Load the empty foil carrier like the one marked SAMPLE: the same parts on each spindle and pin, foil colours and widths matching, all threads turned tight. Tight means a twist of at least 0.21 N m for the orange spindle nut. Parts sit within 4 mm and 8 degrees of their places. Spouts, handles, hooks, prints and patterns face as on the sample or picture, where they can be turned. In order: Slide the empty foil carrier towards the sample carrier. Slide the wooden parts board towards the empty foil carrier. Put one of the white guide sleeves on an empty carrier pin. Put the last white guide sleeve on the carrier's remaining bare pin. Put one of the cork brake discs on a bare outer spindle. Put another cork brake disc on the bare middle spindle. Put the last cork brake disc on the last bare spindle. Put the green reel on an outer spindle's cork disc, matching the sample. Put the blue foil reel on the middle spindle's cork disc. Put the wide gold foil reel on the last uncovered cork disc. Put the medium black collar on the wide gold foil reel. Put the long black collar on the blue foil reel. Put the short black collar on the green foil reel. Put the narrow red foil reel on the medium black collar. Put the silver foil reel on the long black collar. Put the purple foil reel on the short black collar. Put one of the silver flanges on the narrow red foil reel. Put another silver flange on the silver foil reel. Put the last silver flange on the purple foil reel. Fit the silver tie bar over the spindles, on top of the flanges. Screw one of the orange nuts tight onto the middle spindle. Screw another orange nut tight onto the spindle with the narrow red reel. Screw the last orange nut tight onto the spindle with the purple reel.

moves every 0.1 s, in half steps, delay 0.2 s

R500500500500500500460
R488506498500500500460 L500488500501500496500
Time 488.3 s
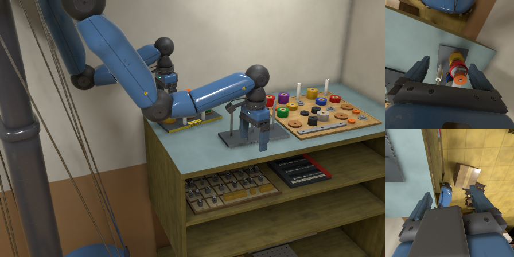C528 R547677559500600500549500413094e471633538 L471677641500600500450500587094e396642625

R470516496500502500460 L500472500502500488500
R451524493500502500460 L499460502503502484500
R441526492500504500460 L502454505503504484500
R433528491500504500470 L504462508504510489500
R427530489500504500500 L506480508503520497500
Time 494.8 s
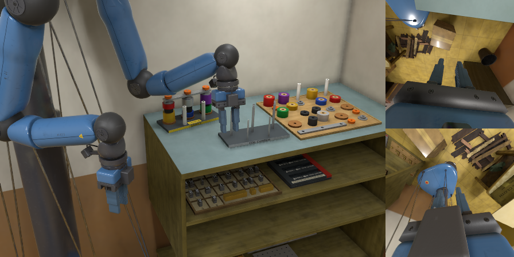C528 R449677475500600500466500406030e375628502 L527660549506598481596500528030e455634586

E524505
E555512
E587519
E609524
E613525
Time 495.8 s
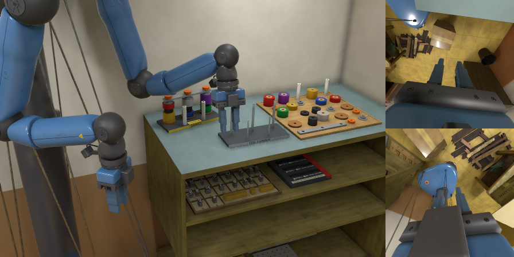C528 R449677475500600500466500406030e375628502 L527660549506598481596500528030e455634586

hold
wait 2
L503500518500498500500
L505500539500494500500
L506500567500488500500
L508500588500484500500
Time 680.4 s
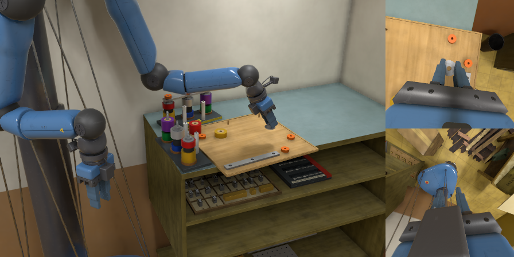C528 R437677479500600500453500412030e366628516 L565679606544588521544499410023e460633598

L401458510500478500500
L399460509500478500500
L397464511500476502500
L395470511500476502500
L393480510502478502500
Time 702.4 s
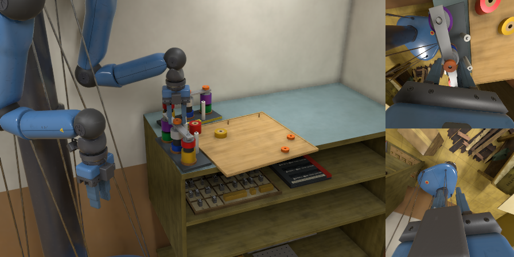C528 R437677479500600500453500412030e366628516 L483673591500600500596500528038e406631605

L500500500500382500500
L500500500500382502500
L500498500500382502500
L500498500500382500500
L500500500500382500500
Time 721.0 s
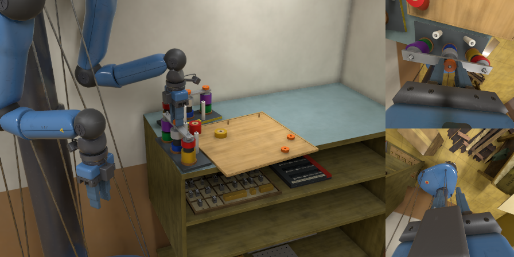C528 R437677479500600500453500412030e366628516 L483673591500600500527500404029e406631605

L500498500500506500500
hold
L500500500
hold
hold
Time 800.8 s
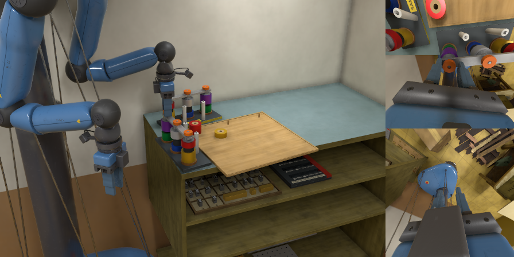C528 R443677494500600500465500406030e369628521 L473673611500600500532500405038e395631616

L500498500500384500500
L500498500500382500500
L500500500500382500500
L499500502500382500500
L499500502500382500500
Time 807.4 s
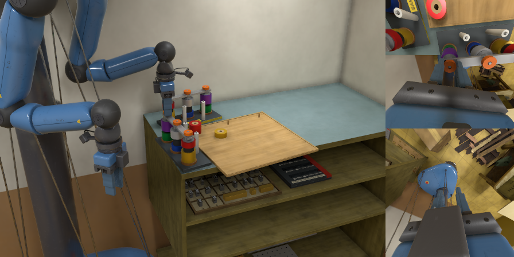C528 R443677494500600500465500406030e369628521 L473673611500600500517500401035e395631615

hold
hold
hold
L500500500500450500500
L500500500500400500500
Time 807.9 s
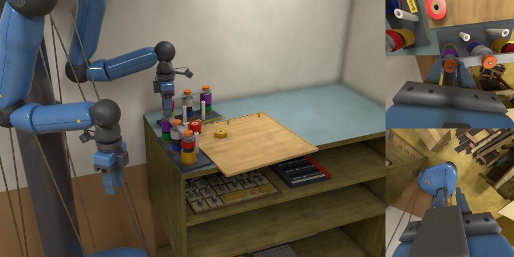C528 R443677494500600500465500406030e369628521 L473673611500600500517500401038e395631615

L498500499500384500500
L498500499500384500500
L500498500500382500500
L500498500499380502500
L500500500499382502500
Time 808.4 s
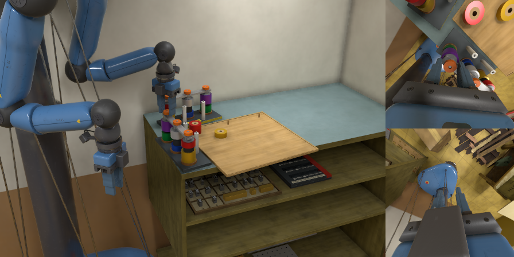C528 R443677494500600500465500406030e369628521 L473673611500600500593500464038e395631615

L500500500500382500500
L500500500500382500500
L500500500500382500500
L500500500500382500500
L500500500500382500500
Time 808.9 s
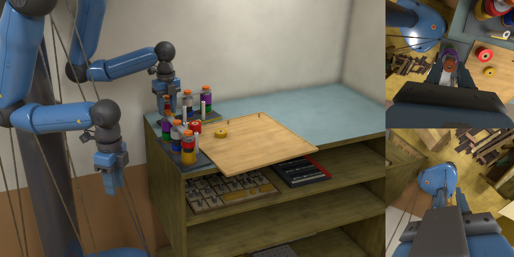C528 R443677494500600500465500406030e369628521 L473673611500600500573500568038e395631615

L500498500500382500500
L501498498500382500500
L501500498500382500500
L500500500500382500500
L500500500500382500500
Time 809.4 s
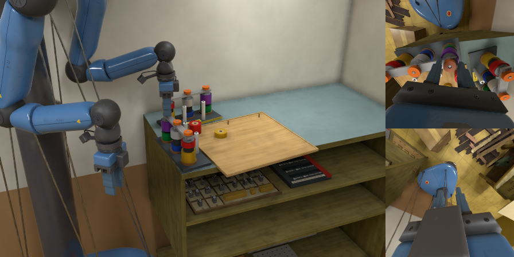C528 R443677494500600500465500406030e369628521 L473673611500600500471500596038e395631615

L500500500500382500500
L500500500500382500500
L500500500500382500500
L500500500500382500500
L500500500500382500500
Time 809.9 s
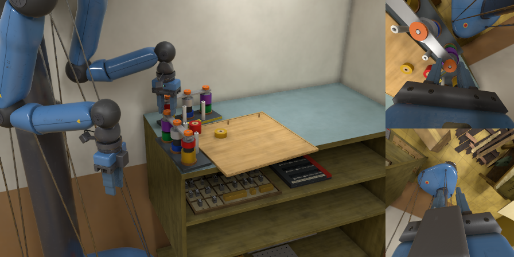C528 R443677494500600500465500406030e369628521 L473673611500600500401500516038e395631615

L500498500500382500500
L500498500500382500500
L500500500500382500500
L500500500500390500480
L500500500500428500500
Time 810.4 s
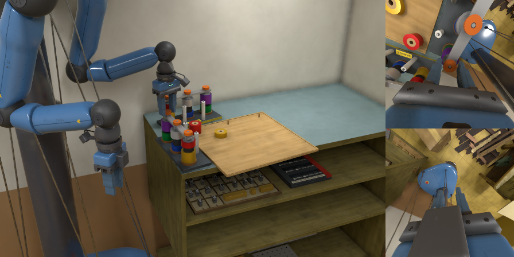C528 R443677494500600500465500406030e369628521 L473673611500600500442500418038e396631615

L500500500500472500500
L500500500500494500500
hold
hold
hold
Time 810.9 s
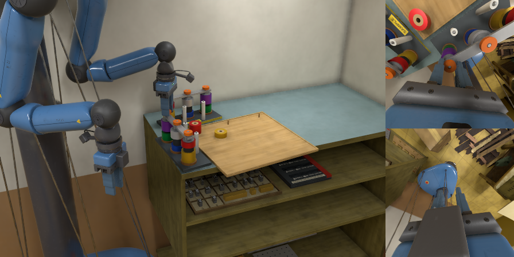C528 R443677494500600500465500406030e369628521 L473673611500600500472500404029e396631615

hold
L500500500500550500500
L500500500501600498500
L500500500500616500500
L500500500500618500500
L500500500500618500500
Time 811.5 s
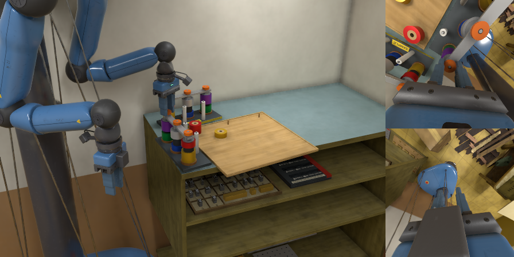C528 R443677494500600500465500406030e369628521 L473673611500600500423500436029e396631615

L500500500500618500500
L500500500498618499500
L500500500500618500500
L500500500500618500500
L500500500500620500500
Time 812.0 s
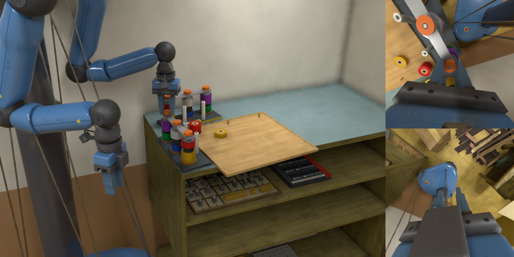C528 R443677494500600500465500406030e369628521 L473673611500600500408500540029e395631615

L500500500500618500500
L500500500500618500500
L500500500500620500500
L501500498500618500500
L501500498500618500500
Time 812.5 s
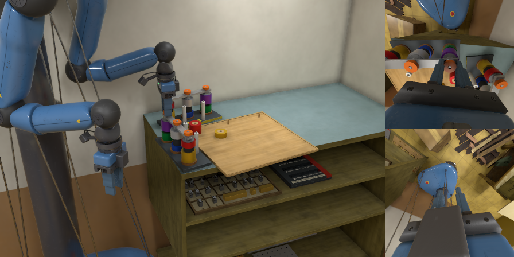C528 R443677494500600500465500406030e369628521 L473673611500600500497500600029e395631616

L501500498498618499500
L501500498500618500500
L501500498500620500500
L501500498500620500500
L501498498500618500500
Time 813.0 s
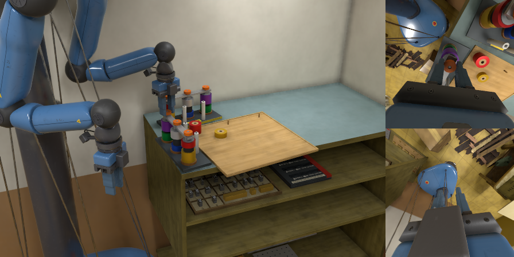C528 R443677494500600500465500406030e369628521 L473673611500600500588500547029e395631615

L501498498500618500500
L501500498500618500500
L499500498500618500500
L499500498500618500500
L499498498499618502500
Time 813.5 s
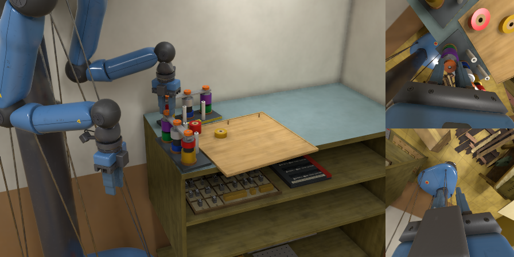C528 R443677494500600500465500406030e369628521 L473673611500600500581500442029e395631615

L499498498499610502510
L499498498500572500509
L499498498500530500500
hold
hold
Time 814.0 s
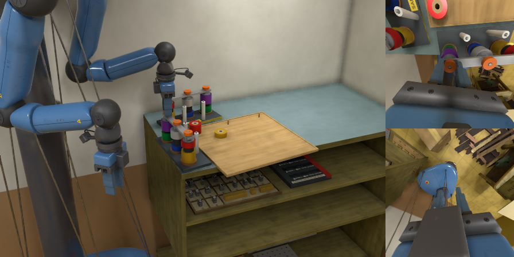C528 R443677494500600500465500406030e369628521 L473673611500600500517500401038e395631615

hold
hold
hold
hold
hold
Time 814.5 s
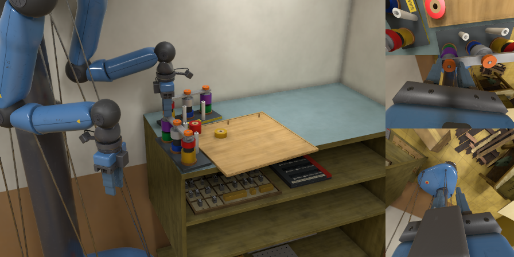C528 R443677494500600500465500406030e369628521 L473673611500600500517500401038e395631615

L500500500500450500500
L500500500500400500500
L500500500500384500500
L499500502500382500500
L499500502500382500500
L500500500500382500500
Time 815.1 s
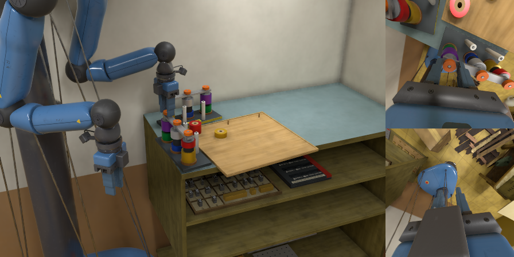C528 R443677494500600500465500406030e369628521 L473673611500600500576500435038e395631615

L500500500500382500500
L500500500500382500500
L500500500500382500500
L500500500500382500500
L500500500499382502500
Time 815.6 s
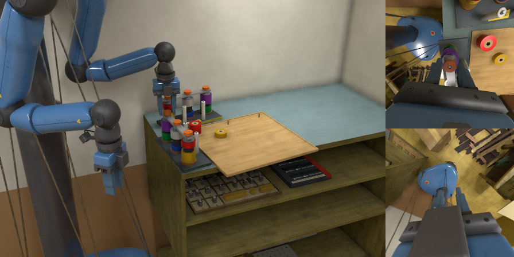C528 R443677494500600500465500406030e369628521 L473673611500600500591500541038e395631615

L500498500499382502500
L500498500500382500500
L500500500500382500500
L500500500500382500500
L500500500500382500500
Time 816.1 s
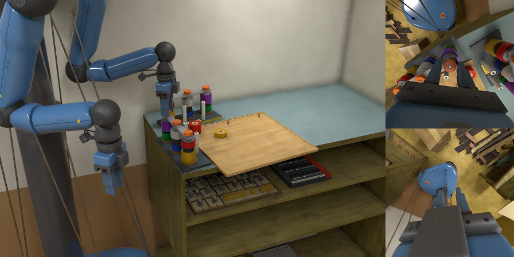C528 R443677494500600500465500406030e369628521 L473673611500600500504500600038e395631615

L500500500500382500500
L500500500500382500500
L500500500500382500500
L500500500500382500500
L500500500500382500500
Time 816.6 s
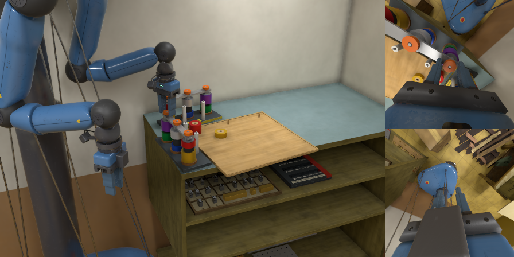C528 R443677494500600500465500406030e369628521 L473673611500600500412500547038e395631615

L500500500500382500500
L500500500500384500500
L500498500500382500500
L500498500500382500500
L500500500500390500480
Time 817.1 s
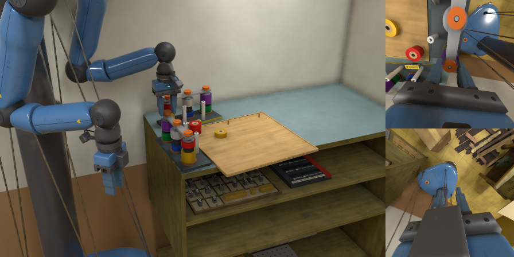C528 R443677494500600500465500406030e369628521 L473673611500600500418500442038e395631615

L500500500500430500500
L500500500500472500500
hold
hold
L499500502500500500500
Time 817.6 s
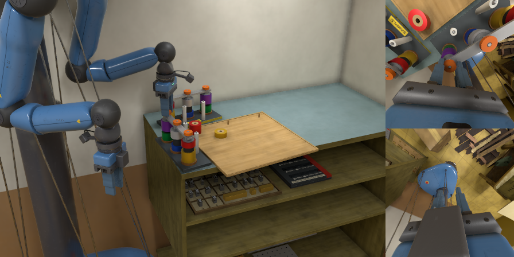C528 R443677494500600500465500406030e369628521 L473673611500600500471500404029e395631615

hold
hold
L500500500500550500500
L500500500500600500500
L500500500500616500500
L499500502500618500500
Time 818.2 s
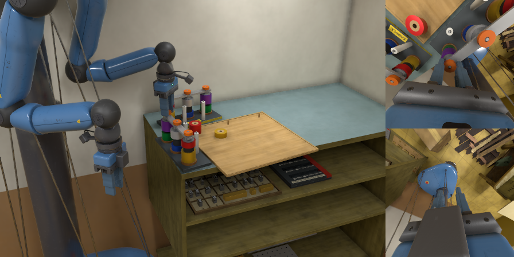C528 R443677494500600500465500406030e369628521 L473673611500600500439500421029e395631615

L499500502500618500500
L499500502500618500500
L499500502500618500500
L499500502500618500500
L500500500500618500500
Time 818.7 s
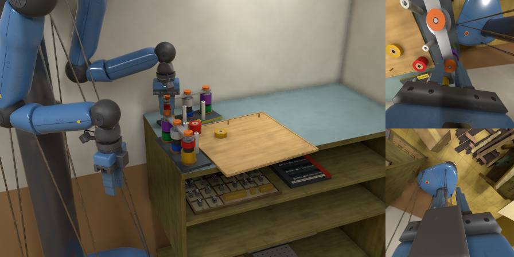C528 R443677494500600500465500406030e369628521 L473673611500600500402500519029e395631615

L500500500500618500500
L500500500498618499500
L500500500498618499500
L500500500500618500500
L500500500500618500500
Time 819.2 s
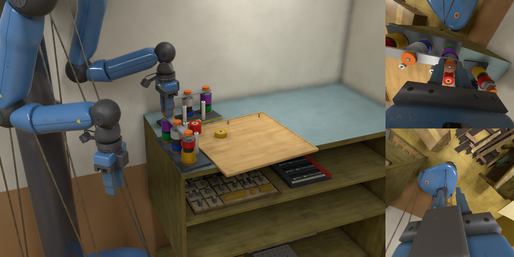C528 R443677494500600500465500406030e369628521 L473673611500600500474500597029e395631615

L500500500500620500500
L500500500500620500500
L500500500500618500500
L500500500500618500500
L500500500500618500500
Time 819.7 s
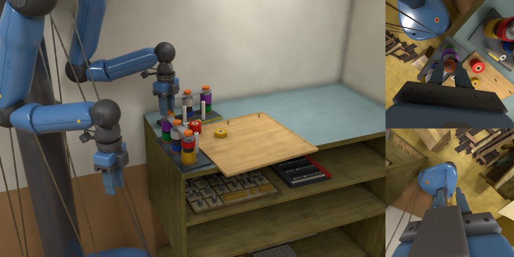C528 R443677494500600500465500406030e369628521 L473673611500600500576500566029e395631615

L500500500500618500500
L500500500500618500500
L500500500500618500500
L500500500500618500500
L500500500500618500500
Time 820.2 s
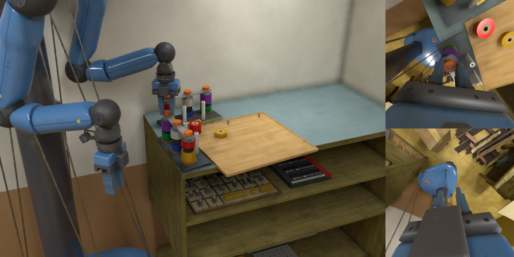C528 R443677494500600500465500406030e369628521 L473674611500600500592500461029e395631615

L500500500500618500500
L500500500500610500510
L500500500500572500500
L500498500500528500500
L500498500500506500500
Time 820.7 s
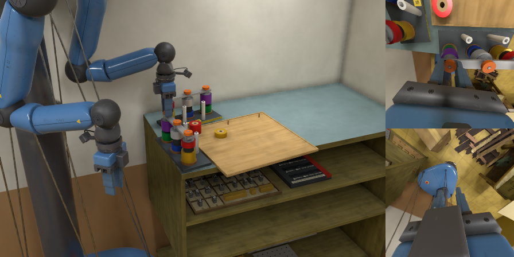C528 R443677494500600500465500406030e369628521 L473674611500600500520500402029e395631615

hold
hold
L500500500
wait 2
L500500500500450500500
L500500500500400500500
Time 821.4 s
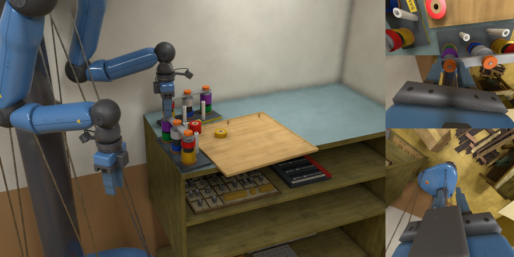C528 R443677494500600500465500406030e369628521 L473673611500600500518500402039e395631615

L500500500500384500500
L500500500500382500500
L500500500499382502500
L500500500499382502500
L500500500500382500500
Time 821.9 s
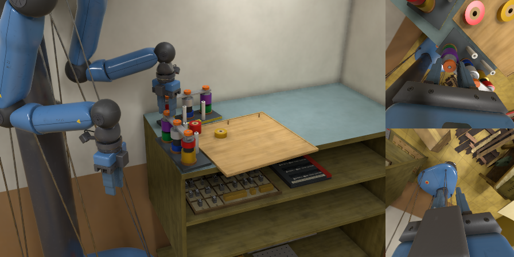C528 R443677494500600500465500406030e369628521 L473674611500600500594500465039e395631615

L500500500500380500500
L500498500500380500500
L500498500500380500500
L500500500500382500500
L500500500500382500500
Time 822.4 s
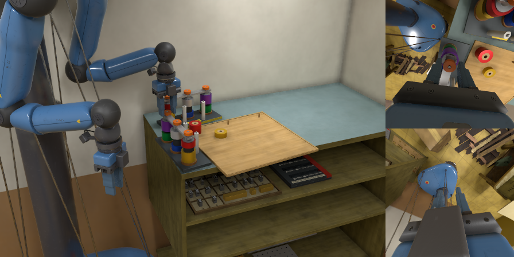C528 R443677494500600500465500406030e369628521 L473673611500600500572500569039e395631615

L500500500500382500500
L500500500500382500500
L500500500499382502500
L500500500500382500500
L500500500500380500500
